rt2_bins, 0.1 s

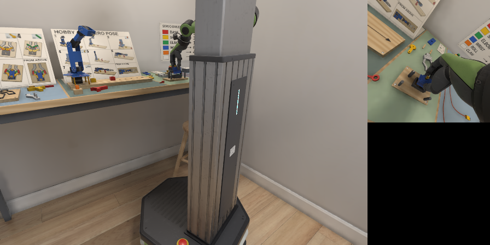R 322 -290 870, -5 -4 -100, 95 -30 -3, 15, tips 15 32 124, 24 62 125, 6 61 125, -10 43 56. Base. Camera -405 622 990, 55 -75 -37, -80 -60 0

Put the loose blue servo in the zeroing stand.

0 128 128 127 128 128 128 254 128 128 128 128 128 128 128 128 128 128 128 128 128 128 128
